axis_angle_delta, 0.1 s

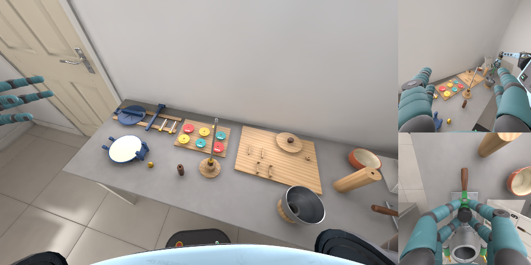R 169 -737 987, -1 -3 -100, 94 -33 1, 12, tips 19 -14 131, 19 14 131, -19 13 131, -19 -14 131. L 411 346 1231, 34 -94 -7, -90 -34 26, 112, tips 19 66 131, 19 -66 131, -19 -66 131, -19 66 131. Base. Camera 125 -5 1443, 61 -4 -79, -7 -100 0

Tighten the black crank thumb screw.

right position: 0.0 -0.1 0.0; rotation: 0.01 0.03 1.00 33.6; gripper: 1.6; thumb: 0.0 -0.1 0.0; index: 0.0 0.4 0.0; middle: 0.0 0.3 0.0; ring: 0.0 -0.2 0.0
left position: 0.0 0.0 0.0
base: 0.0 0.0 0.0
